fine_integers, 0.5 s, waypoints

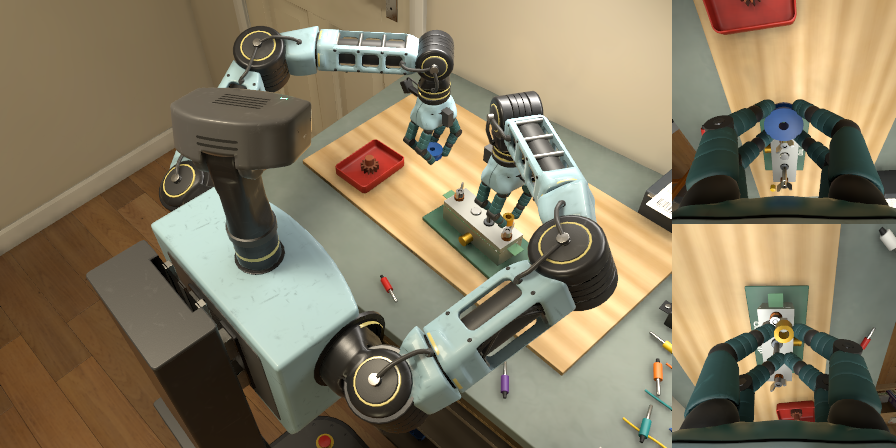R 507 -58 149, -1 -1 -100, -100 9 1, 15, tips 19 -16 131, 19 16 131, -19 6 130, -19 -6 131. L 535 147 149, 0 0 -100, 100 -9 0, 17, tips 19 16 131, 19 -17 130, -19 -18 130, -19 17 131. Base. Camera -168 -531 1033, 37 56 -75, 77 -63 -9
50691,-5754,14854,21157,-23087,37,1533,1853,-1559,13073,1857,1594,13059,-1857,620,13043,-1857,-597,13053,53493,14698,14891,-23208,-21169,-45,1681,1891,1613,13064,1857,-1688,13041,-1857,-1798,13042,-1857,1721,13089,0,0,0

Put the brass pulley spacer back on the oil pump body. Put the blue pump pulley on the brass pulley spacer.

52320,-180,14597,21209,-23146,70,84,1852,-1022,12899,1857,843,12792,-1857,24,12740,-1857,97,12727,53489,14765,14906,-23234,-21193,-84,234,1872,1352,13001,1857,-1070,12849,-1857,-1152,12839,-1857,1037,12870,-2,-13,-6
